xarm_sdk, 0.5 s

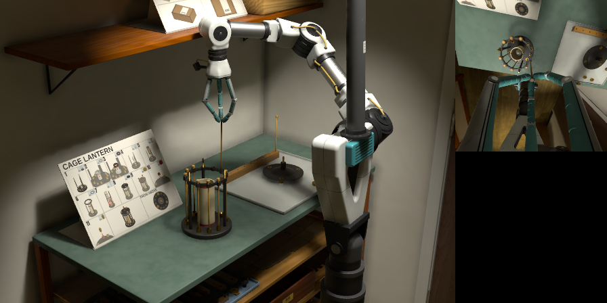R 479 19 387, -3 -3 -100, -37 -93 4, 6, tips 0 -7 199, 9 6 199, -9 6 199. Base. Camera -777 1592 1108, 57 -73 -38, -79 -61 0
arm.set_servo_cartesian([479.1, 19.1, 386.5, 177.9, 1.1, -21.8])
arm.set_gripper_position(30)
arm.move_thumb(0.0, -6.9, 198.7)
arm.move_index(8.9, 5.9, 199.1)
arm.move_middle(-9.1, 5.9, 199.4)
base.move(0.0, 0.0, 0.0)

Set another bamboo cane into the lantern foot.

arm.set_servo_cartesian([479.8, 19.4, 301.7, 177.9, 1.1, -21.8])
arm.set_gripper_position(15)
arm.move_thumb(0.0, 3.1, 195.7)
arm.move_index(-9.8, -2.5, 191.1)
arm.move_middle(9.6, -3.3, 191.4)
base.move(0.0, -0.2, 0.0)
